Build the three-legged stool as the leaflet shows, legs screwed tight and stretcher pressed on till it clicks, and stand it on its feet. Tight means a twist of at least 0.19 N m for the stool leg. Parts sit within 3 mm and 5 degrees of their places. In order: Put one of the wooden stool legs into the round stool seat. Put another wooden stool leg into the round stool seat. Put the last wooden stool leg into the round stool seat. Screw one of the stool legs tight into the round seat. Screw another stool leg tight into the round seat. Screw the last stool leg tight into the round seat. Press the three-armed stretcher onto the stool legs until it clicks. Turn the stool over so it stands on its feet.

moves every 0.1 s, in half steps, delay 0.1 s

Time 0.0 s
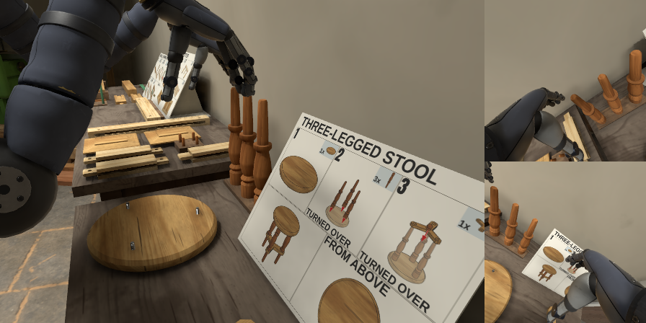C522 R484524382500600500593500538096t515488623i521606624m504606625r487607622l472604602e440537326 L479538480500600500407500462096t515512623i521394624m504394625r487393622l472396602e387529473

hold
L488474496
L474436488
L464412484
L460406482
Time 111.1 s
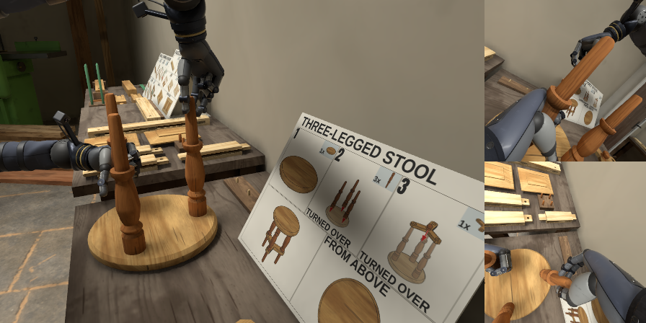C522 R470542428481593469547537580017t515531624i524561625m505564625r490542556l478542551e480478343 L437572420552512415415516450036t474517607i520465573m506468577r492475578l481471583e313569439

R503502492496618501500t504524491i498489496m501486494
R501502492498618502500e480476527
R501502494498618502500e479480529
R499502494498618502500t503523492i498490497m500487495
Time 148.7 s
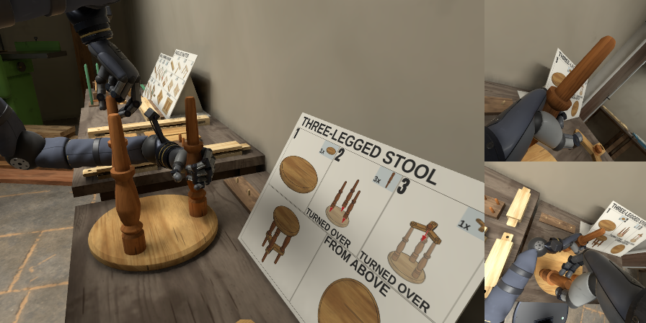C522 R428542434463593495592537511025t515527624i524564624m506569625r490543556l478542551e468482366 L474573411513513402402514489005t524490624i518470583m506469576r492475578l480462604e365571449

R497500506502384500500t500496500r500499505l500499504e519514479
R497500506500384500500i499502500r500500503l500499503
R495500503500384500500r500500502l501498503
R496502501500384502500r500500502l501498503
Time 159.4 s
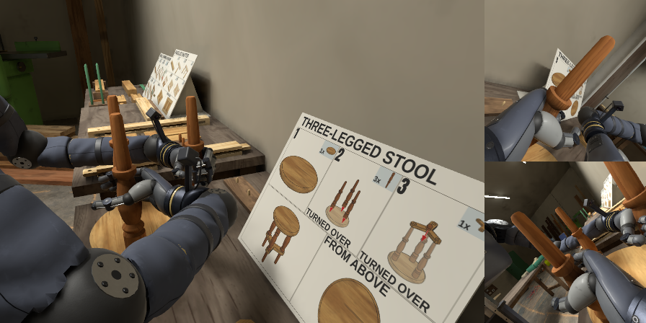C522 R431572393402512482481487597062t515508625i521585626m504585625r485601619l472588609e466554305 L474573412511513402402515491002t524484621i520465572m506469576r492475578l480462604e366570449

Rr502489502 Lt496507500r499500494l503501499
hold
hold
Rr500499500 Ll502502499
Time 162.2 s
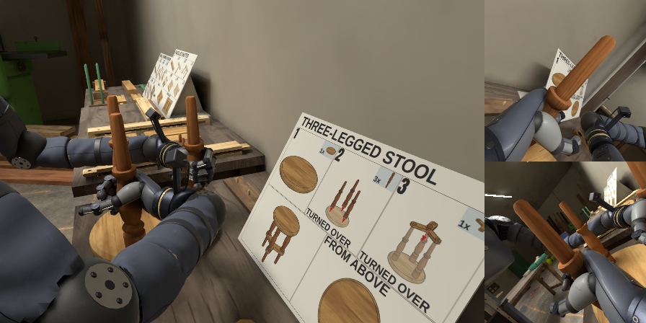C522 R428573393403512481479486597014t516500624i519530598m505528584r492524580l481526586e464555304 L474573412512513402402515490012t520494622i520465573m506469576r492475578l481464603e366570449

Rt500506499i500499494m500502494r499501493
Rt505505499i500500494m500503494r499500492
Rt510504499i500500494m500503494r499500492
R504500499498504498500 L499506494498502502500
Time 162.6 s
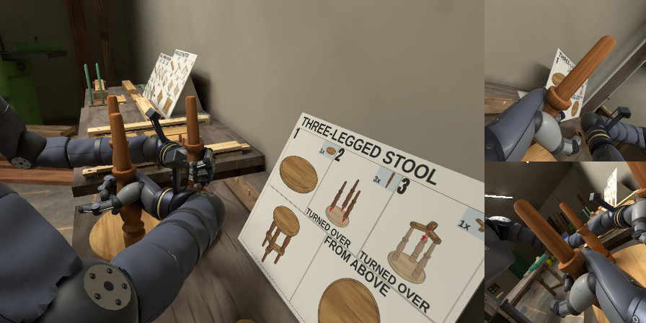C522 R428573392402511481480486597010t518504623i519529590m506530577r492525578l482525583e464556303 L474573412512513402402515490012t520494622i520465573m506469576r492475578l481464603e366570449

R504500499498506498500i500501494m500503494
R504500501498506498500t501500500i500501495m500502494 L497506493498506502500
R504500501498510498500t499499500i500501495 L495506493497508504500
R504500503498514498500t497499500i500502495 L493506493497512504500
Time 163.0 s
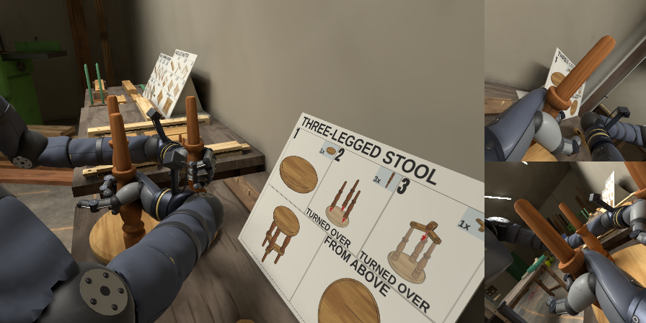C522 R428573393402512484482486597010t525506622i519530583m506531576r492524578l482525582e464556303 L473573412509513401401515493012t520494622i520465573m506469576r492475578l481463603e367570449

R505500505498518498500i500502495 L491506495498518502500
R505500509498524498500t497500500i500502495l505497494 L489506494498522502500
R504500511498528500500 L486508496500526502500
R506500511498532500500 L484508496500530502500
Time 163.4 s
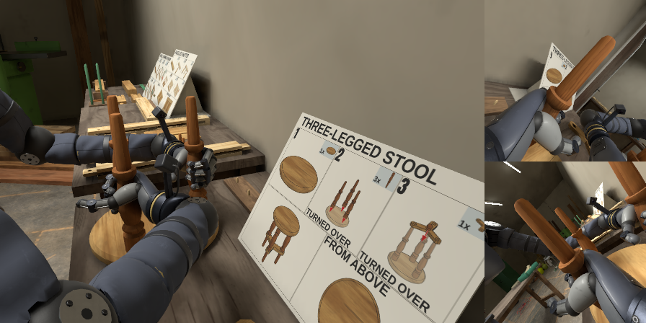C522 R427573395401512497496485599012t522505622i519532577m506531576r492524577l482524582e462556298 L471573412496513401401515506013t520494622i520465573m506468576r491475578l481463603e371568450

R506500511498534498500e487496455 L484506498497534504500
R506500513496538497500 L482506499497536504500
R508500513498540500500 L482506499499538504500
R510500514498542500500 L482506501500542502500
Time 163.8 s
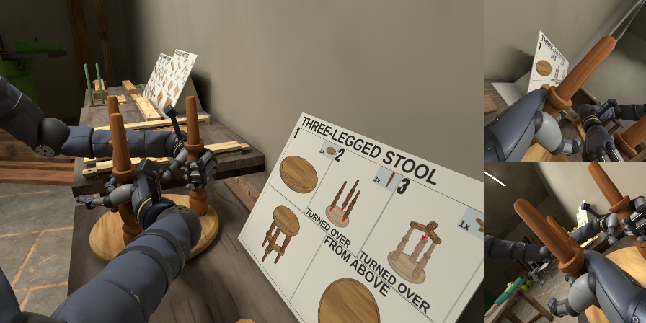C522 R428573399403512521519486597012t522504622i519533576m506530576r492524577l483524582e458557290 L468573412473513405405515529013t520494622i520464573m506468577r491474579l481463603e380564452

R510500514496544499500 L479506505500542502500
R509500507496530499500 L485506504500526502500
R504500501498510498500t504500500i501502495 L494506501500508502500
Rt507500500 L496504501500500502500
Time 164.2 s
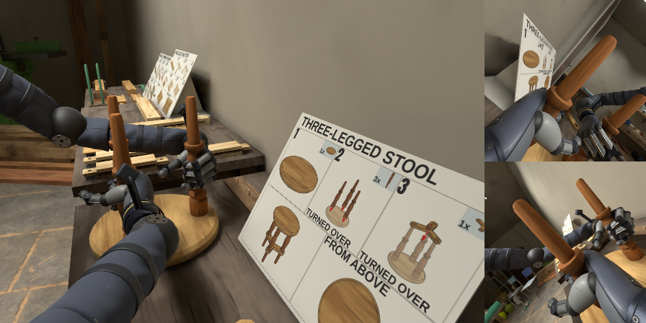C522 R429573402409511540539486591012t522504622i519533576m506531576r492523576l483524581e452559284 L464573413453513412414514548015t520494622i520463573m506466577r491474579l481464602e391557451

Rt508500499i501503495
R504500499i500503495
Rt499500500
Rt493500501 Li500500496m500500495r500501495l502501499
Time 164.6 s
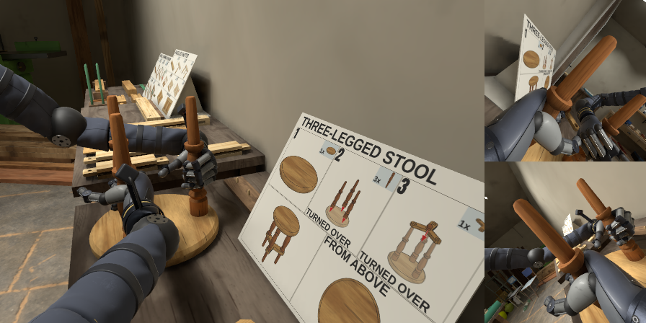C522 R429573402409511540538486591014t530504621i520535573m506531576r492523576l483524581e452559284 L464573413454512412413514548015t520494622i520463573m506466577r491474579l481464602e391557451

Li500500498m500500498r500500497l501500500
Lt500501500i500500501m500499500r500499500l500499500
Lt500502500i500499500m500499500r500499501l499498500
L496506499t500504500i500499500m500498500r499498501l499499500
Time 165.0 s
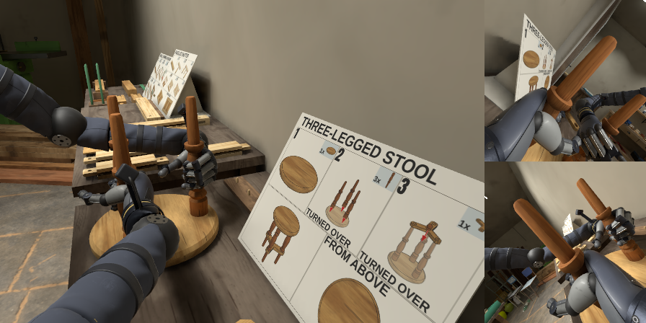C522 R429573402409511540538486591015t523503622i520535572m506531576r492523576l483524581e452559284 L464573413453512412413514548016t520495622i520463575m506466578r491474581l481463603e391557451

Lt500505500i500498500m500498500r499497501l498498501
Lt500507501i501490528m499487523r498483521l494485505
Lt499506502i501470546m498466540r497454536l494468506
R505500497 L496504497t496504502i501460544m499456541r498446534l496461504
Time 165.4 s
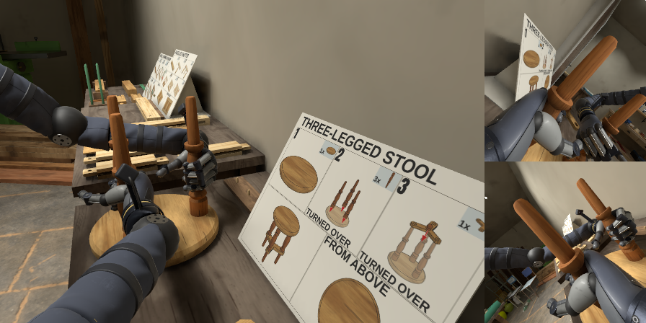C522 R429573402409511540538486591015t523503622i520535572m506531576r492523576l483524581e452559284 L464574413453513413414514548027t520501622i520460590m505460591r490465593l476455606e392557451

Lt496502502i500467522m499468522r499461519l500470503
Lt497500501i500482505m499480507r499482505l499478500
Lt499498501i500490502m499491502r499494501l499489500
Lt498497500i500493502m500493502r500496501l499493499
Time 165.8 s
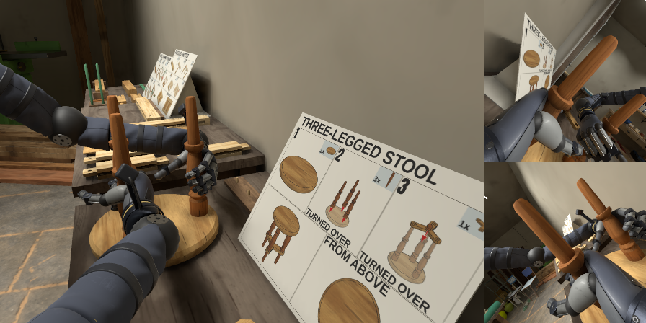C522 R429573402409511540538486591015t523503622i520535572m506531576r492523576l483524581e452559284 L464574413453513413414514548069t516505624i521421624m504420623r488418621l473416610e392557451

Lt498497500i500495501m500496501r500497500
Lm500498501r500498500
Lt499498500i500499500
L500502500500496500500i500499500
L514496516500488500500
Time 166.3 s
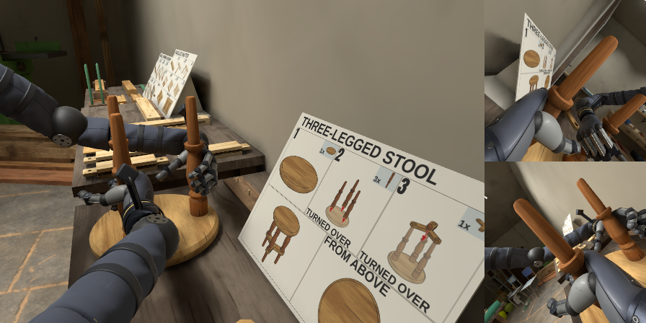C522 R429573402409511540538486591015t523504622i520535572m506531576r492523576l483524581e452559284 L464574413453513412413514548072t514501624i521415625m504414625r487414621l472411609e392557451

L525490536500480502500
L526488553500474500500t501500500
L523490560500468500500t501498500
R504500499 L516490565500466500500t501496500m500499500
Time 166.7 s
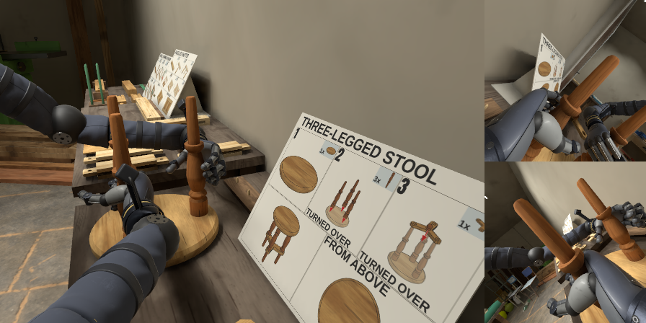C522 R429573402409511540538486591015t523504622i520535573m506531576r492523576l483524581e452559284 L470572422468513406407514534071t514500625i521414625m504414625r487414621l472411609e390556453

L510490570500464500500t501494500e453506529
L501490573500464500500t501494500e445508530
L487494571500466500500e434516524
L463494559498468500500e412524519
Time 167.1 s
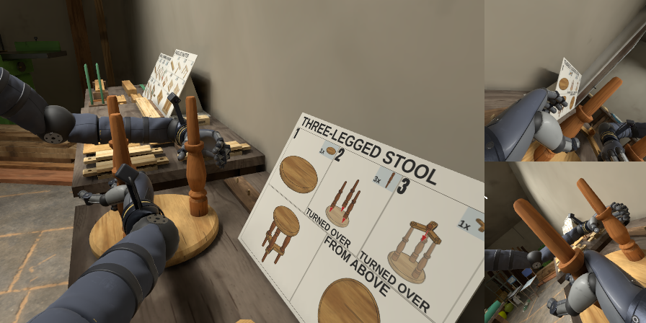C522 R429573402409511540538486591015t523504622i520535572m506531576r492523576l483524581e452559284 L472570437493513401401514508066t515494625i521414625m504413625r487414621l472411609e380558460

L438496545498470500500
L416498536500472500500
L404498530500474500500
L399500527500476500500
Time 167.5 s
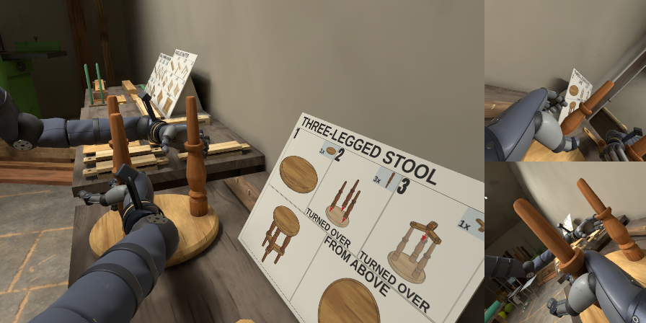C522 R429573402409511540538486591015t523504622i520535572m506531576r492523576l483524581e452559284 L458569447516513402402514486064t515493625i521414625m504413625r487414621l472411609e357563463

L397500523498476500500
L399500513498476500500
L399500501498476500500e371482468
L400500481500474500500
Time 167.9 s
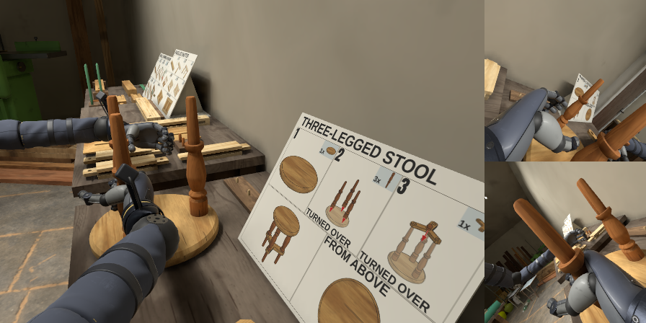C522 R429573402409511540538486591015t523504622i520535572m506531576r492523576l483524581e452559284 L437569452534513407406513467064t515493625i521414625m504413625r487414621l472411609e328563460

L410500468500476500500
Rt502500500 L447500476498486500500
Rt504500500
Rt505500500
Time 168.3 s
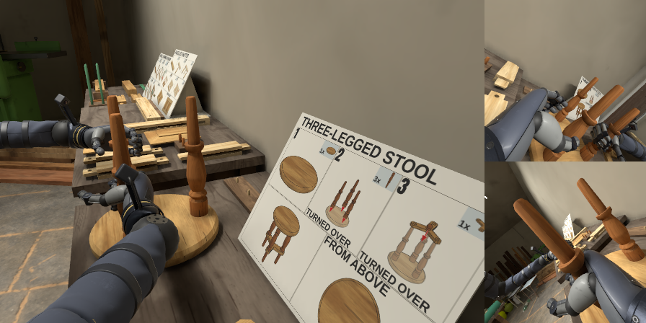C522 R429573402409511540538486591015t524503622i520536572m506531576r492523576l483524581e452559284 L422569448548513413412513454064t515493625i521414625m504413625r487414621l472411609e305558450

hold
Rt501500500 L503502492
Rt497500500 L517504470
L533508444
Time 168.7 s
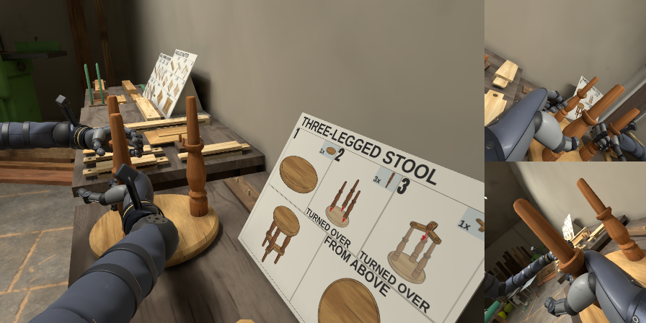C522 R429573402409511540539486591015t527503622i520536572m506531576r492523576l483524581e452559284 L423569447547512413412513454064t515493625i521414625m504413625r487414621l472411609e305559450

L541510429e520518491
L544512424e524520491
L544510424e526522490
L539508427e526520488
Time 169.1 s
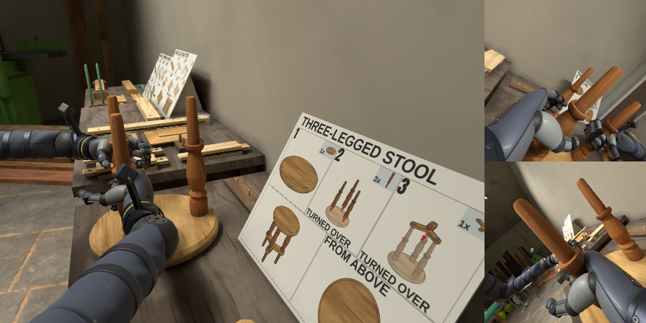C522 R429573402409511540539486591016t525503622i520536572m506531576r492523576l483524581e452559284 L432572431547512412412513455064t515493625i521414625m504413625r487414621l472411609e310563448

L529508444e522514491
L520506465e515510496
L509502481
L503500494
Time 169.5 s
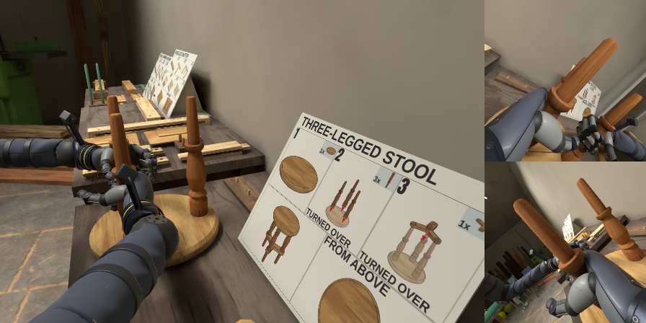C522 R429573402409511540539486591016t525503622i520536572m506531576r492523576l483524581e452559284 L437573421547512413412513454064t515493625i521414625m504413625r487414621l472411609e314567446

hold
hold
Lt500507500i500508500m500509500r500509500l498501500
Lt500511499i500513501m500513501r499514502l496512503
Lt500515499i501520498m500519497r499520497l498520503
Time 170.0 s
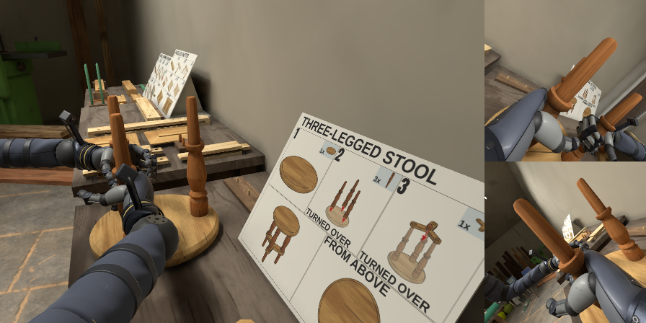C522 R430573402409511540539486591016t525503622i520536572m506531576r492523576l483524581e452559284 L437573421547512413412513454064t515496625i521418625m504417626r487418621l471412609e314567446

Lt500512498i501520496m501520494r500520495l499520502
Lt499505500i500520495m501519493r501519494l504519500
Lt499494501i499519493m501518491r502518492l506517498
Lt499483501i498518491m500517489r502517491l507517496
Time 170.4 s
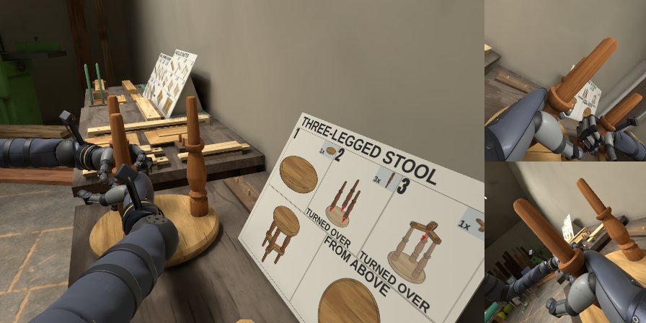C522 R430573402409511540539486591016t525503622i520536572m506531576r492523576l483524581e452559283 L437573421547512413412513454052t515509623i522442621m505441620r487442617l471436612e314567446

Lt500476500i498517490m500516489r502516489l506516495
Lt501477497i498516488m501514487r502514488l506516493
Lt502483496i499512489m501513486r502513487l506515492
Lt502497498i499507491m500511485r502512486l505512492
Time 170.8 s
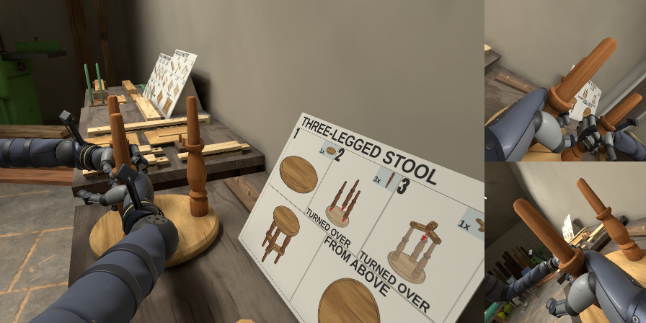C522 R430573402409511541539486591016t525503622i520536572m506531576r492523576l483524581e452559284 L437573421547513413412513454006t515484623i520464608m505461605r490462603l478457606e314567446

Lt501511501i499504493m500510485r501510486l504507494
Lt503509502i500502494m500506487r501509485l504506493
Lt503507502i500502494m500503489r501505487l504505493
Lt502505502i500501494m500500492r501502490l503505493
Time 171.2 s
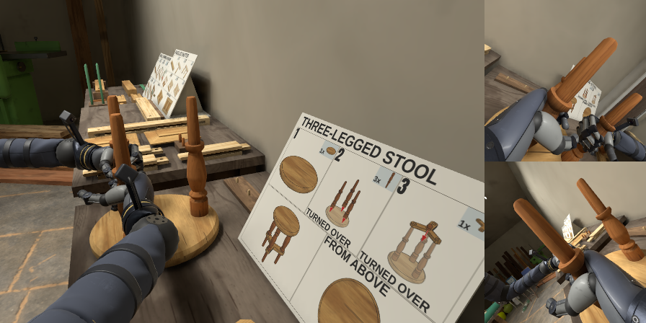C522 R430573402409511541539486591016t525503622i520536572m506531576r492523576l483524581e452559284 L437573421547513413412513454003t518489623i519470599m505472587r492475586l482468597e315567446

Lt499503502i500501494m500499493r500500492l502504494
L501500496500500500500t495503501i500500494m500498494r500499493l502503494
L500500498t499505500i500500494m500497494r499500492l502501495
L500500498t497504500i500500495m500497495r500499493
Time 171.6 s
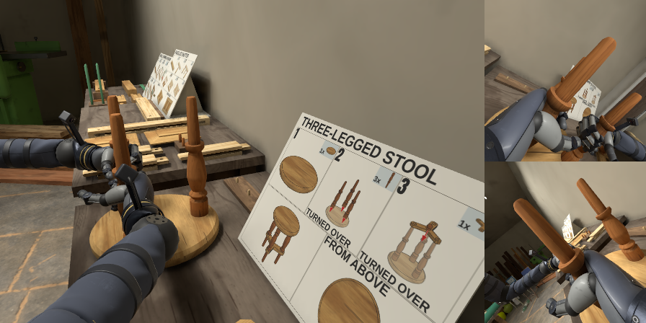C522 R430573402409511541539486591016t525503622i520536572m506531576r492523576l483524581e452559284 L437573420547512413412514454009t517495625i519471591m505471578r492475579l482472590e315567445

L500500498500502502500t497506499i500499494m500497495r499499492
L498500498500504500500t498504498i500499494m500497494r499500491l502500498
L498500498500506500500t505501499i500499495m500498494
L498500498500510502500t506497499i500499494m500498493l502501497
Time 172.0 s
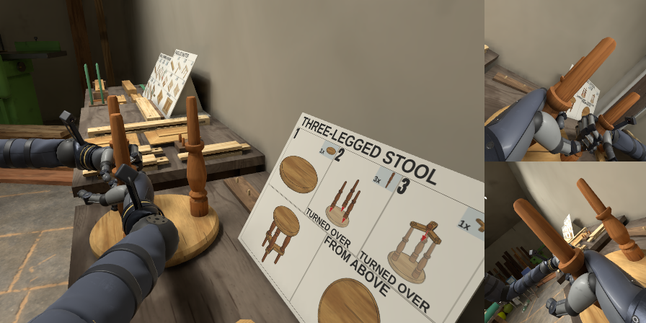C522 R430573402409511541539486591016t525503622i520536572m506531576r492523576l483524581e452559284 L437573420545512412411514456017t515501624i519470583m505468577r492475578l482472588e315567445

L497500495500514500500t506496500i500498494
L495500495502518500500t506496501i500498495l502500497
L493500495502522500500
L491500495500528500500
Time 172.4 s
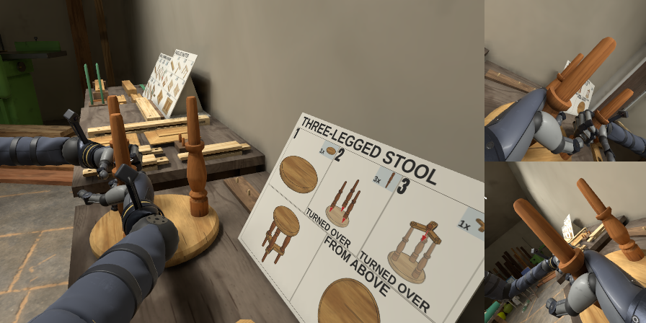C522 R430573402409511541539486591016t525503622i520536572m506531576r492523576l483524581e452559284 L435573419536512407407514466014t523497624i519468577m506468577r491474578l481472586e317567448

L491500495500532500500
L489500494502534500500
L489500494502536500500
L486500496500540500500
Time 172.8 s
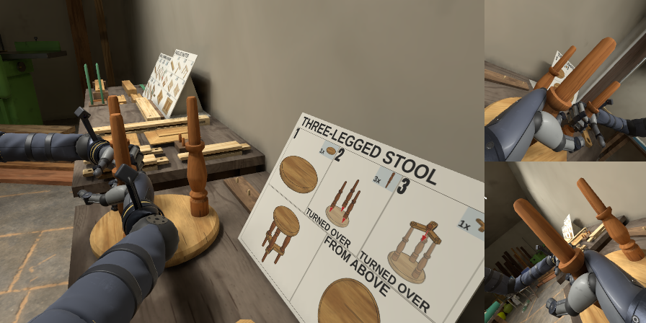C522 R430573402409511541539486591016t525503622i520536572m506531576r492523576l483524581e452559284 L432573418514512402402514487014t525497624i519468576m505467577r491474578l481472585e322566453

L484500498500542500500
L484500498502540500500
hold
L500500498500506500500
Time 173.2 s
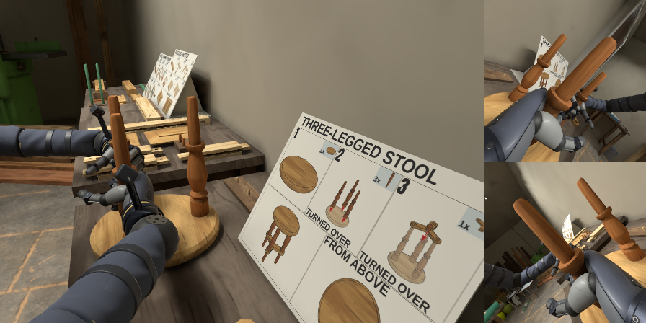C522 R430573402409511541539486591016t525503622i520536572m506531576r492523576l483524581e452559283 L428573418488512401402513513015t525496624i519467576m506466577r491474579l481472586e331565459

hold
L500500498502500500500
hold
hold
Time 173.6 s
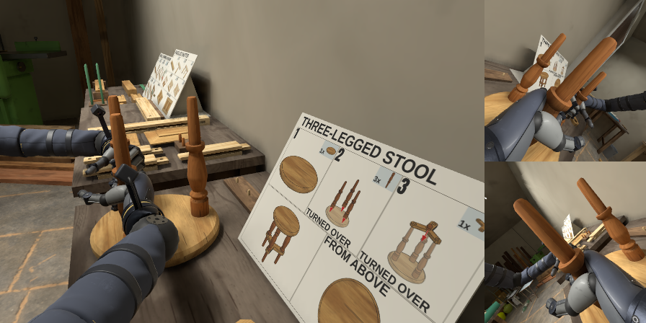C522 R430573402409511541539486591016t525503622i520536572m506531576r492523576l483524581e452559284 L428573418489512401402513512014t525496624i519467576m506466577r491474578l481472586e332565459

Ri500501497m500501496r499501498l503499497
Ri500500499m500500499r500501499l501499499
Rt500499500i500501500m500501500r500501500l499500500
Rt500498500i500501501m500502501r499502501l499501501
Rt500496500i500502501m500503501r499503501l499502501
Rt500495500i500502501m500503501r499503501l500502501
Rt496494501i501513533m499520529r497523527l497525520
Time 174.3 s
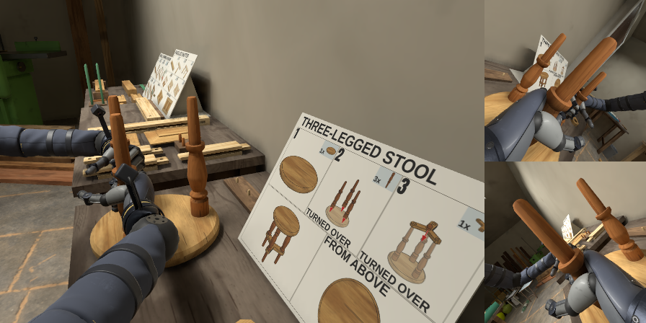C522 R430573402410512541539486591020t525500622i520537575m506533578r492524579l479526584e452559283 L428573418489512401402513512014t525496624i519467576m506466577r491474578l481472586e332565459

Rt493496502i502535548m498541541r496553540l495549525
Rt492498502i501545543m499549540r496558536l492559521
Rt494500502i500537520m499530520r498540517l495534509
Rt493502501i500518505m499515506r500516503l499518500
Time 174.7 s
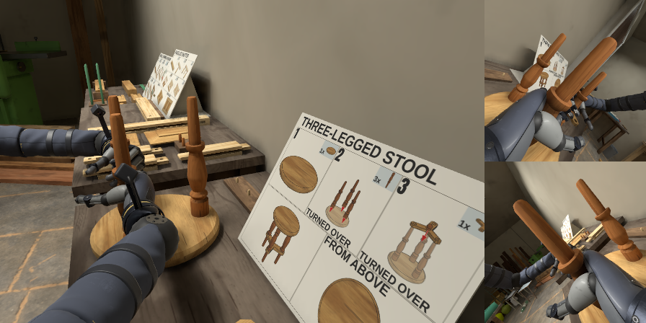C522 R430573402410512542540486591065t518494624i521573623m505575622r488576619l473578610e452559283 L428573418489512401402513512014t525496624i519467576m506466577r491474578l481472586e332565459

Rt495503500i500507501m500506502r500505501l501504500
Rt496504500m500506501r500503501l501505499
Rt498503500i500502500r500503501l500503499
Rt499502500i500502500
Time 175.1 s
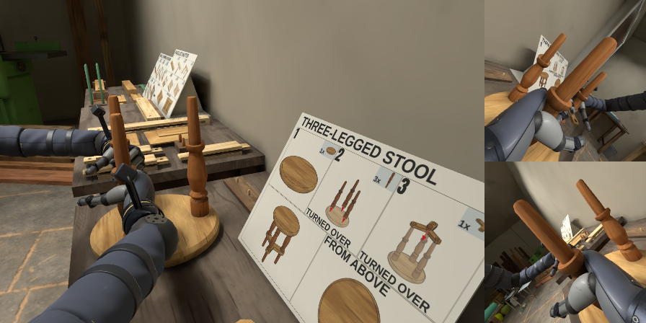C522 R430573402410512542540486591073t512497624i521584625m504585625r488585621l473587610e452559283 L428573418489512401402513512014t525496624i519467576m506466577r491474578l481472586e332565459

Rt501502500m500501500l499504499
hold
Rt502501500
Rt502500500l500501500
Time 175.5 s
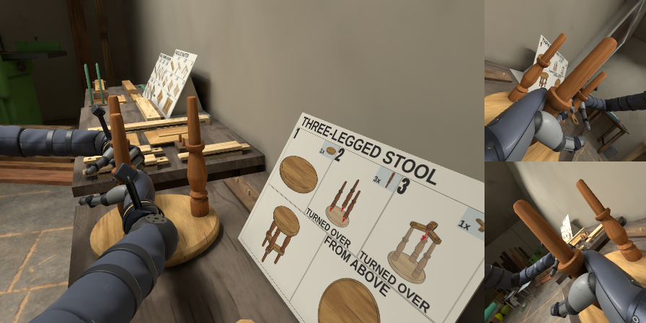C522 R430573402410512542540486591072t512498624i521586625m504586625r488586621l472589609e452558283 L428573418489512401402513512014t525496624i519467576m506466577r491474578l481472586e332565459

Rt502500500
R496500499500498500500t502500500
Rt502500500
hold
Rt501499500
R507498497
R528496486t500499500
R550494475 Lt485502500i501498495l502500498
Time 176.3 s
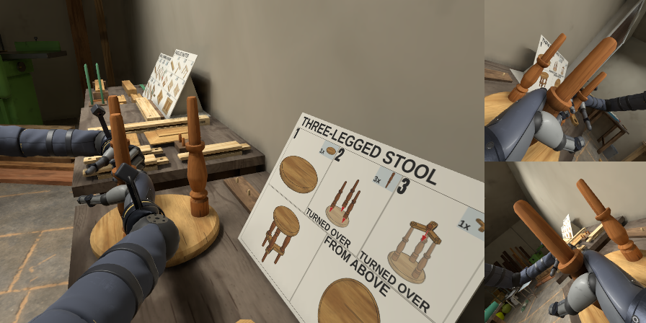C522 R431573401410512541539486591073t516498624i521586625m504586625r488586621l472589609e453558283 L428573418489512401402513512015t525497624i519467576m506466577r491474578l481472586e332565459

R561490471t499502500 Lt480499499
R570490468t499504500 Lt483498499i501497495l502500497
R578490465t499506500 Lt502497500i500497495
R581490462498500498500t500506500 Lt521498500l501500497
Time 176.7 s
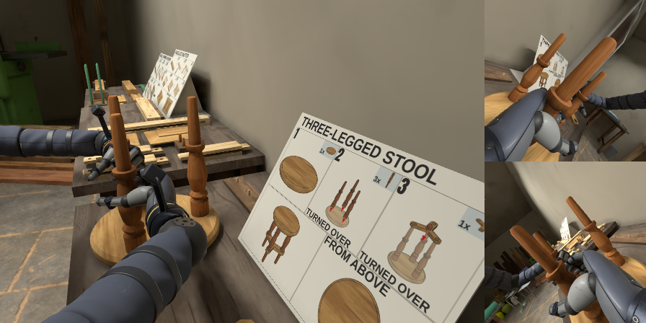C522 R443571395410512541539486591072t515499624i521586625m504586625r488586621l472589609e455555280 L428573418489512401402513512016t508497624i520466573m506466577r491474578l481472584e332565459

R576492455497498491500t500506500 Lt523497501
R560500449497494481500 L500500498500502500500
R541508444495490467500t500503500 Lt498497501
R526512437492488458500 Lt487499501
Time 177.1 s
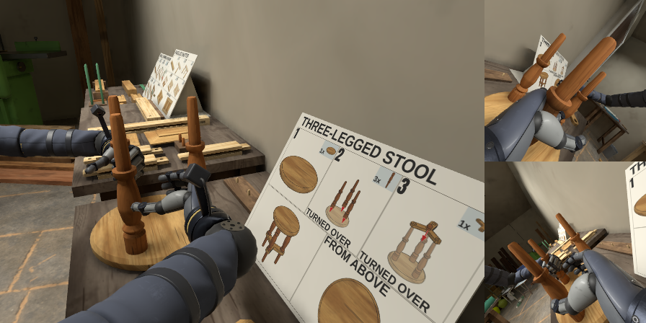C522 R459570385410520539537485592065t515506624i521586625m504586625r488586621l472589609e458549276 L428573418489512401402514513015t529496624i520465573m506466577r491474578l480471583e332565459

R520514434493486454500 Lt483500500
R520514436493486454500 Lt489501500l502500499
R518514436492488456500 Lt498500500
R518516436492488456500 Lt504499500
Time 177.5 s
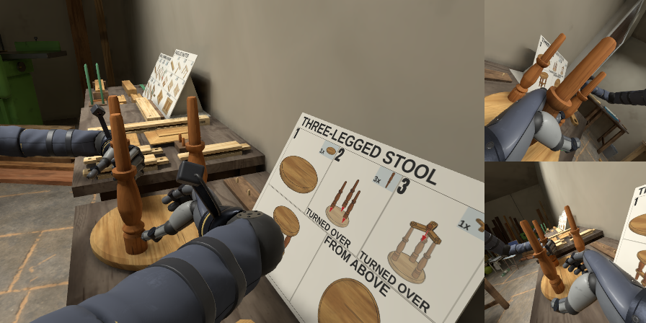C522 R464574371419550529522481596064t515507624i521586625m504586625r488586621l472589609e460540269 L428573418489512401402513513015t515496625i520465573m506466577r491474578l480471583e332565459

R518516436493488454500
R518516436491486454500
R518516438491486454500
R516518438492488456500
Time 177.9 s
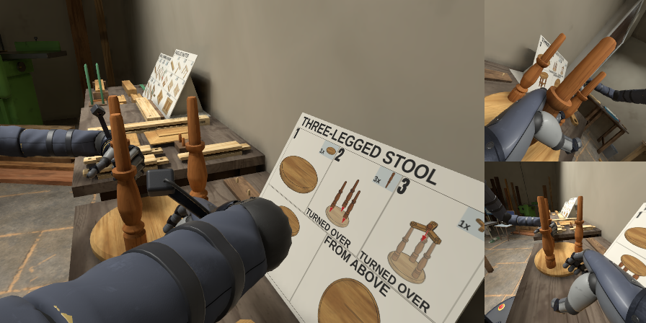C522 R469579357438577518507482598064t515507624i521586625m504586625r488586621l472589609e458530260 L428573418489512401402514513015t518496625i520465573m506466577r491474578l480471583e332565459

R516518436492488456500
R516518436493488454500
R516518436493488454500
R516520436491486456500
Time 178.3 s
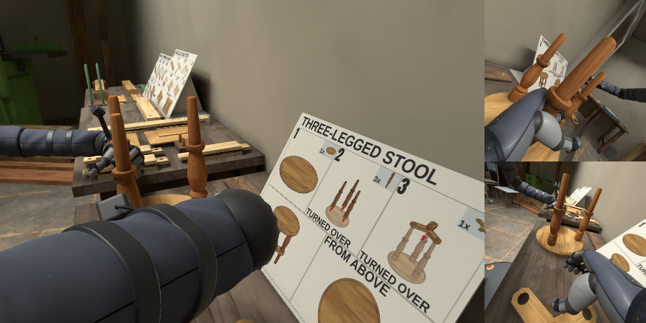C522 R473583342467594508493489599064t515507624i521586625m504586625r488586621l472589609e454517251 L428573418489512401402513513015t519495625i520465573m506466577r491474578l480471583e332565459

R516520436491486456500
R512516445494490463500
R506508471497494479500
hold
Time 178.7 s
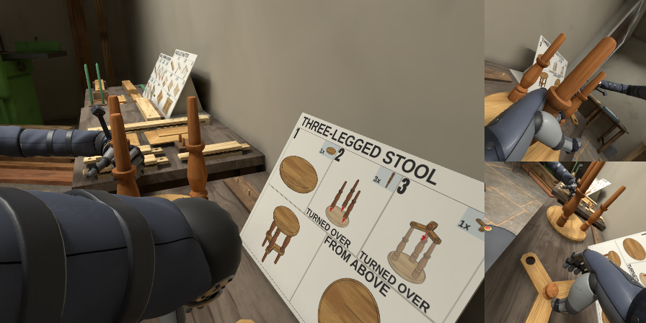C522 R478587329497600501482499598064t515507624i521586625m504586625r488586621l472589609e451501246 L428573418489512401402514513015t519496625i520465573m506466577r491474578l480471583e332565459

hold
R500520500t500503500i500497500m500498500r500497500l500499500
R498540498t500505500i500494500m500495500r500495500l500491500
R498546498t500505500r500495500
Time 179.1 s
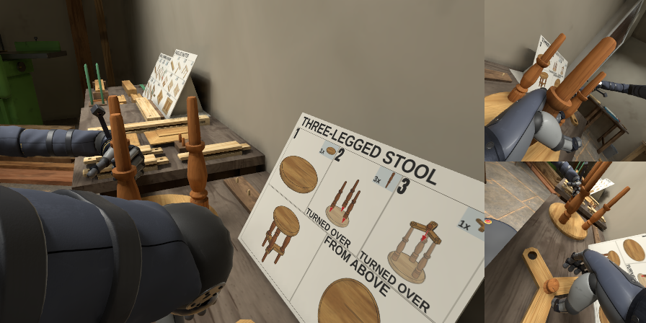C522 R478589328500600500480500598063t515507624i521586625m504586625r488586621l472589609e451501246 L428573418489512401402514513015t519495625i520465573m506466577r491474578l480471583e332565459

R500542498500502500500t500505500i500495500m500495500r500495500l500497499
R500540500t500504500i500496500m500495500r500496500l500499500
R500536500t500504500l500499500
R500522498t500512499i500494500
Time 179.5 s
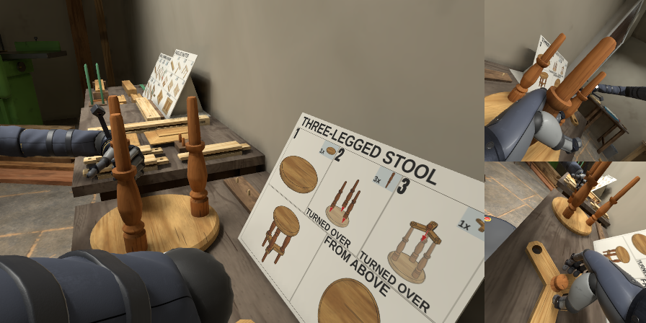C522 R478599328500600500481500598051t515513624i521579625m504580625r488580621l472582609e451508247 L428573418489512401402514513015t519496625i520465573m506466577r491474578l480471583e332565459

Rt500502500i500499500
R500500500t500512498i500493499m500496499
Rt500496500i500502500m500500501
Rt501506500i500494500m500493500
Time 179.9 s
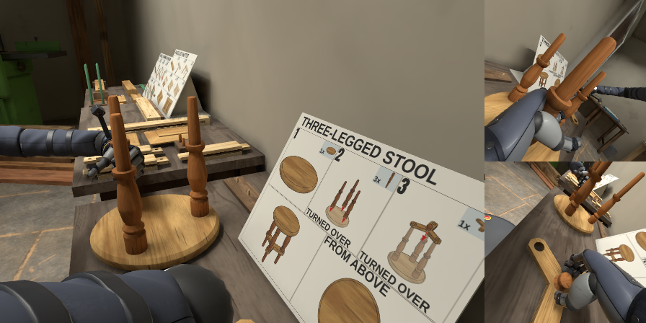C522 R478602327500600500481500598040t515520624i521575625m504577625r488578622l472580609e451511248 L428573418489512401402513513015t519495625i520465573m506466577r491474578l480471583e332565459

Rt502510501i500490501m500488501
Rm500487500
Ri500492500
Rt501513499i499492499m500493499
